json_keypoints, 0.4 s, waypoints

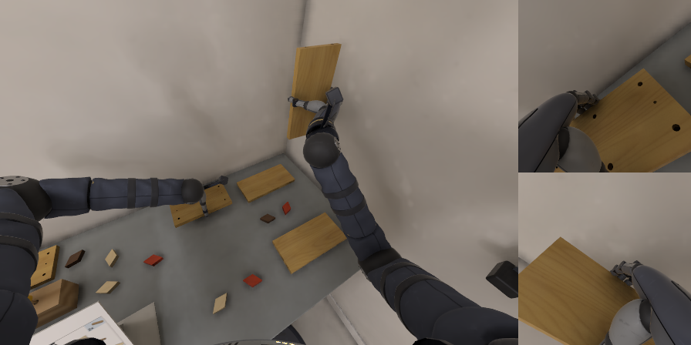R 647 -141 439, 91 42 0, 42 -91 0, 96, tips 14 -11 121, 21 119 116, 3 119 116, -13 118 115, -28 112 97. L 544 227 57, -2 -2 -100, -88 -47 3, 96, tips 15 14 121, 21 -116 118, 4 -115 120, -13 -116 115, -28 -107 101. Base. Head 0 47. Camera 131 1 674, 68 0 -73, 0 -100 0
{"right": {"points": [538.4, -191.5, 439.1, 623.0, -88.5, 439.0, 671.7, -193.8, 439.3], "thumb": [14.4, -10.9, 121.5], "index": [20.5, 118.9, 116.0], "middle": [3.5, 119.2, 116.1], "ring": [-13.2, 118.5, 114.8], "little": [-28.1, 112.2, 96.7]}, "left": {"points": [546.4, 228.8, 176.8, 492.4, 199.7, 58.5, 594.8, 254.1, 55.3], "thumb": [14.8, 14.2, 121.0], "index": [20.8, -116.1, 118.5], "middle": [3.7, -115.4, 119.9], "ring": [-12.8, -116.3, 115.3], "little": [-28.0, -106.7, 100.7]}, "base": [0.0, 0.0, 0.000], "head": [0.001, 0.821]}

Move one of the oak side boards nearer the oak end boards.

{"right": {"points": [537.2, -191.8, 440.3, 621.8, -88.8, 440.3, 670.5, -194.1, 440.6], "thumb": [16.2, 14.8, 125.4], "index": [20.8, 107.1, 120.4], "middle": [3.9, 114.9, 117.3], "ring": [-12.6, 111.3, 117.8], "little": [-28.2, 112.3, 96.8]}, "left": {"points": [466.5, 171.1, 179.5, 410.2, 147.8, 61.0, 517.8, 191.1, 58.1], "thumb": [13.8, -15.8, 125.0], "index": [20.1, -96.7, 124.8], "middle": [4.7, -103.4, 122.9], "ring": [-12.7, -115.8, 115.5], "little": [-28.0, -107.1, 100.9]}, "head": [-0.001, 0.821]}
